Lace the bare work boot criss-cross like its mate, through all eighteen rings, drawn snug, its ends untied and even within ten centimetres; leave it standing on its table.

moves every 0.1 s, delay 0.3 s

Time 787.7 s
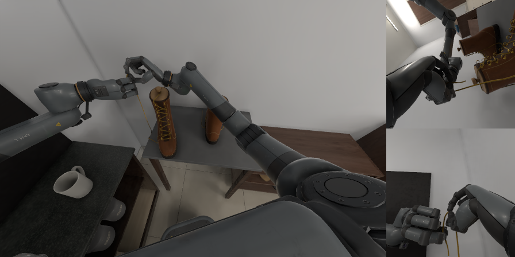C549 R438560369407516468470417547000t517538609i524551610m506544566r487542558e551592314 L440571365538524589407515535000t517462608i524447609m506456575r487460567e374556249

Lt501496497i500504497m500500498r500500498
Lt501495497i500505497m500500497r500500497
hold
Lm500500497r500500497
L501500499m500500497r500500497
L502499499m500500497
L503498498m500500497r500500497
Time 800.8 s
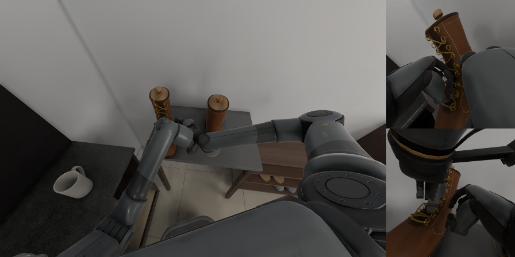C549 R480631361432561541486435574004t517532607i525561609m506544575r487541566e591572310 L464630359480592535569538439000t517460608i524450609m506455565r487458558e442620252

Re502504497
Re505512491
Re508518486
Re508520484
Re507520484 L500500500
R500499500t500501500i500499500e505520484
R498500500500502499500e501516489
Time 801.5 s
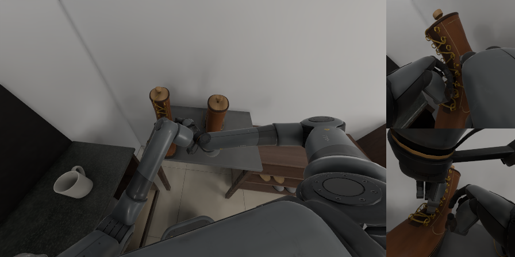C549 R480631361432561541486435574004t517532607i525561609m506544575r487541566e593577306 L464631359480592535569538439000t517460608i524450609m506455565r487458558e442620252

R494500500500505497500e494508500
R488501500500506496500t500501500e487505508
R484504500499507495500
R486505500499506495500
R490504501500504497500e488509502
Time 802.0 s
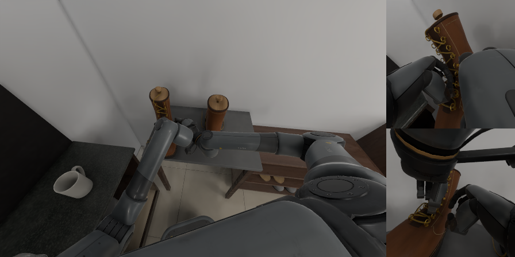C549 R479631361435563543487435575002t517533608i525560609m506544575r487541566e594585301 L464630359480592535569538439000t517460608i524450609m506455565r487458558e442620252

R495503502e494508499
R498502501e498504499
Re499501500
hold
hold
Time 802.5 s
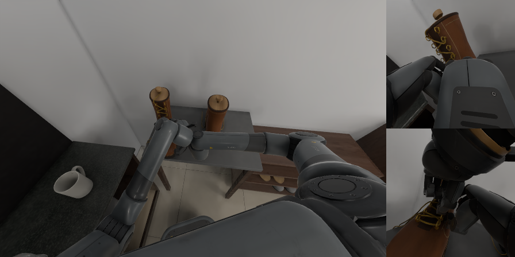C549 R474634362443567548490437577002t517533608i525560609m506544575r487541566e587589304 L464631359480592535569538439000t517460608i524450609m506455565r487458558e443620252

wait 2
R500501501
R499502501
R498503500
R498503500
R500500500
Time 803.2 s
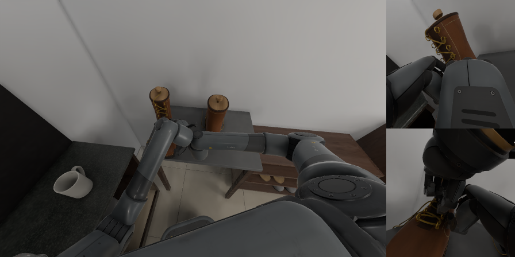C549 R473634362443567548490436577002t517533608i525560609m506544575r487541566e587589304 L464630359480592535569538439000t517460608i524450609m506455565r487458558e442620252

hold
hold
hold
hold
hold
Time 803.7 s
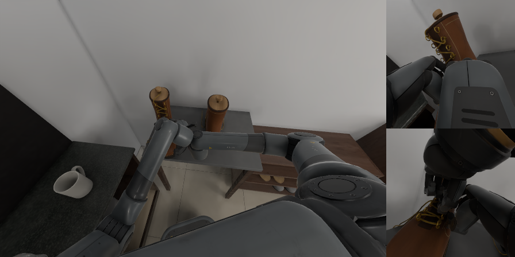C549 R473634362443567548489437577001t517534607i525560609m506544575r487541566e587590304 L464631359480592535569538439000t517460608i524450609m506455565r487458558e442620252

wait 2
R499501500t500503500i499496500
Rt500504500
Ri499495500
Rt500503500i499495500
Rt500503500i499495500
Rt500503500i499495500
Rt500504500i499495499
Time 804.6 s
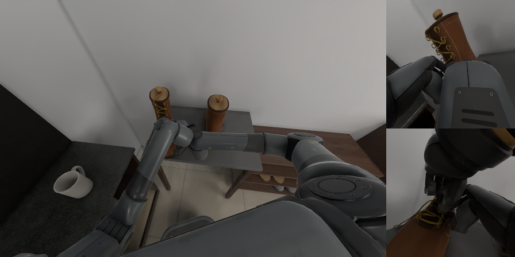C549 R473634362443567548489437577000t517537607i525555609m506544575r487541566e586590304 L464630359480592535569538439000t517460608i524450609m506455565r487458558e442620252

R499501501i500495499
Rt501505499
Rt501502498i500498498
Rt501505497i500495496m500500498r500500498
R499501501m500500497r500500497
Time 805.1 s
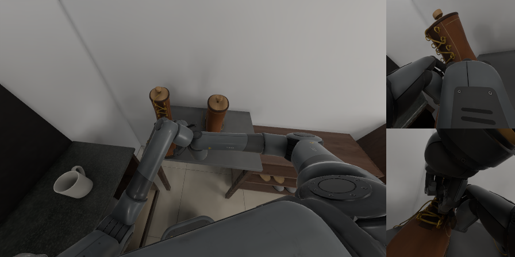C549 R473635363443567548490436577000t517539609i524550610m506544575r487541566e586590304 L464631359480592535569538439000t517460608i524450609m506455565r487458558e442620252

hold
Rm500500497r500500497
Rm500500497r500500497
Rm500500497
Rm500500497r500500497
Rm500500497
Rm500500497r500501498
hold
Rr500501499
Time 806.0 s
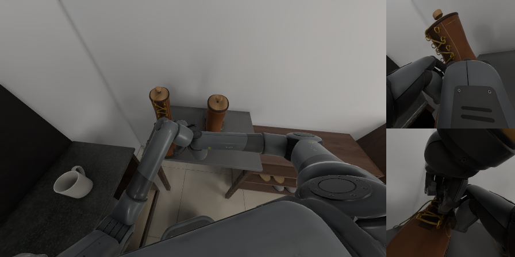C549 R472635363443567548489437577000t517540608i524551609m506544568r487541560e586590304 L464630359480592535569538439000t517460608i524450609m506455565r487458558e442620252

Rr500501499
R500501500m500501499
R502501500
R503502500
R503501501
R503501501
R503501501
hold
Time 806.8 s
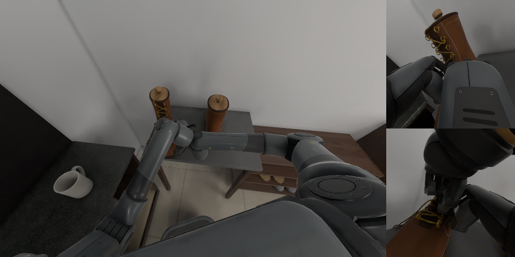C549 R473635363443567548489437577000t517540608i524551609m506545565r487542558e586590304 L464631359480592535569538439000t517460608i524450609m506455565r487458558e443620252

hold
R502502501
hold
hold
L500500500
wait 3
L500500500
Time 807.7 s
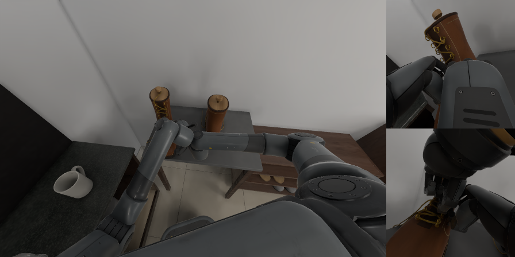C549 R474635363443567548490436576000t517540608i524551609m506545565r487542558e587590303 L464631359480592535569538439000t517460608i524450609m506455565r487458558e443620252

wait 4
Lt501496498i500503498
Lt501499499i500499499m500501504r500501503
Lt501503500i501494500m500500506r500502506
Lt501505500i501492500m500500506r500502508
Li501493500m500500506r500500506
Lt500504500m500500505r500500503
Rt501504499i500496498m500499501r500500501 Lt499504500i500497500
Rm500499502r500499502 Lm500500501
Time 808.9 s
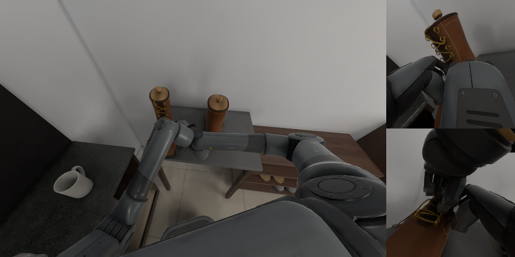C549 R474635363443567548490437577000t517540608i524551609m506545565r487542558e587590303 L464631359480592535569538439000t518463608i525444609m506456571r487460565e443620252

Rm500499503
Rt501504498r500499502 L499500500
L498497499
R501499500m500500501 L499494497t500501501
R502498500 L499491495t500501500i500499500
R505498500 L497489492
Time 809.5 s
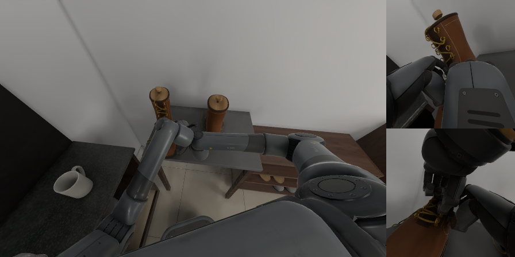C549 R474635363443567548490436577000t517540609i524551610m506544568r487541560e587590303 L464630359481592535569538439002t517467607i525441609m506456575r487460566e443620252

R509497500 L491489490
R513495500 L483493488
R515494500 L478496488t500499500
R513495501 L479499490
R510497501 L485500493
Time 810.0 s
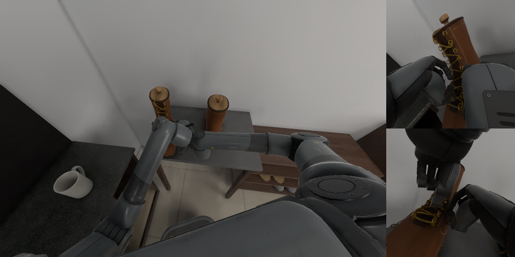C549 R476634363443567548490436577000t517540609i524551610m506544568r487541561e589588303 L462626356480592535569538439004t517468607i525440609m506456575r487460566e441620250

R506499501 L493501497
L497500499
L499500500
hold
hold
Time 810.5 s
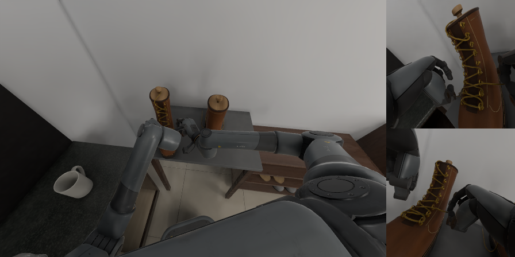C549 R482632363443567548490436577000t517540609i524551610m506544568r487541561e594585301 L453625351481592535569538439003t517467607i525440609m506456575r487460566e436622245

hold
hold
R501498499 L501497500503500499500
R503495498 L502494500506499498500
R505489496501500499500 L503490500511499497500
R507483494502499499500 L505488501515499497500e488500495
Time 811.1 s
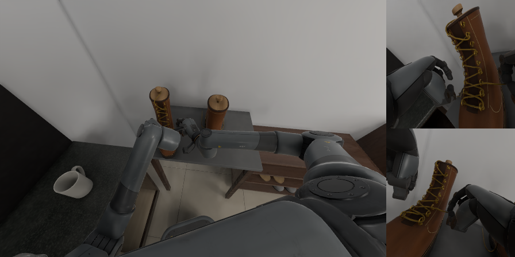C549 R482632363443567548490436577000t517540609i524551610m506544568r487541561e594585301 L453625351480592535569538439003t517467607i525440609m506456575r487460566e436622245

R508475494503498499500 L506486501517499496500e481498498
R508468496505497499500 L506485501517500495500e481497498
R507463498509495498500 L506484502517501494500e487499495
R506460499512493497500 L505484502517501493500e493501492
R504460501514492497500 L506485501517502493500
